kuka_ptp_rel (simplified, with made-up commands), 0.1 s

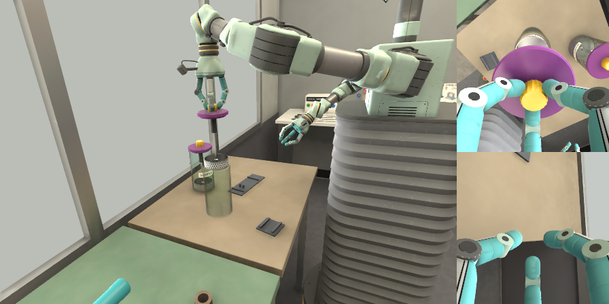R joints 48 71 -85 127 27 -31 116, 446 -224 120, 60 50 -62, 79 -47 39, 28, tips 0 -22 147, 19 11 146, -19 11 146. L joints 104 43 -84 77 148 -137 -97, 556 315 392, 1 0 -100, 100 -7 1, 23, tips 0 20 146, 16 -9 146, -17 -10 146. Torso joints 439. Base. Camera 164 1010 520, 42 -84 -34, -90 -43 -5

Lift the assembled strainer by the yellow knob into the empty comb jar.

R: GRIP(28.8)
L: PTP_REL {A1 -0.36, A2 0.14, A3 0.15, A4 0.41, A5 -0.38, A6 0.33, A7 0.00}
L: GRIP(8.8)
